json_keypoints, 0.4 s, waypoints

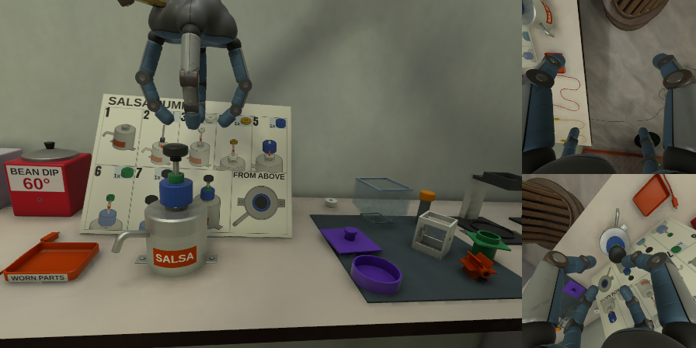R 550 125 1027, 0 -1 -100, 93 -37 0, 70, tips 0 -45 179, 45 0 179, 0 45 179, -45 0 179. L 339 481 1085, 8 -4 -100, -91 -40 -6, 195, tips 0 110 179, 110 0 179, 0 -110 179, -110 0 179. Base. Camera 112 249 1062, 83 -48 -28, -48 -87 7
{"right": {"points": [549.5, 126.1, 1147.4, 507.8, 141.9, 1027.2, 591.8, 108.7, 1027.6], "thumb": [0.0, -45.2, 178.7], "index": [44.8, 0.0, 179.1], "middle": [0.0, 44.8, 179.1], "ring": [-44.8, 0.0, 179.1]}, "left": {"points": [329.5, 485.8, 1204.6, 240.4, 438.3, 1078.8, 437.3, 524.7, 1091.2], "thumb": [0.0, 109.8, 178.8], "index": [109.9, 0.0, 178.8], "middle": [0.0, -109.9, 178.8], "ring": [-109.9, 0.0, 178.8]}, "base": [0.0, 0.0, 0.000]}

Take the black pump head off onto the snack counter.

{"right": {"points": [549.1, 124.7, 1147.6, 507.3, 140.8, 1027.4, 591.6, 107.5, 1027.9], "thumb": [0.0, -45.1, 178.7], "index": [45.0, 0.0, 179.3], "middle": [0.0, 45.0, 179.3], "ring": [-45.0, 0.0, 179.3]}, "left": {"points": [329.1, 484.7, 1205.1, 240.1, 437.3, 1079.3, 437.0, 523.7, 1091.8]}, "base": [8.6, 33.0, 0.000]}
